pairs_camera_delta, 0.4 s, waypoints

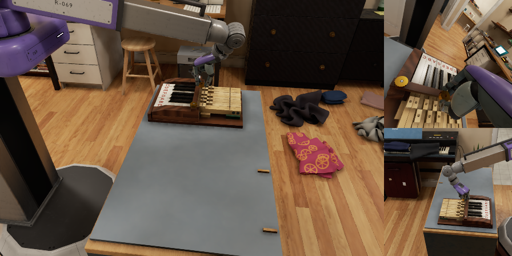R 39 -177 1100, 0 80 61, -88 -29 38, 17, tips 15 30 122, 24 63 123, 6 62 122, -8 29 64, -17 31 57. Base. Camera 663, 0 -79 -61

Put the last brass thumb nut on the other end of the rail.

position x=+0 y=-62 z=+87 rotation rx=+0.2 ry=-13.9 rz=-10.6 grip=-15 thumb thumb_x=+1 thumb_y=+11 thumb_z=-3 index index_x=-1 index_y=-6 index_z=-1 middle middle_x=+0 middle_y=-4 middle_z=-2 ring ring_x=+0 ring_y=-1 ring_z=-1 little little_x=+1 little_y=+0 little_z=+1
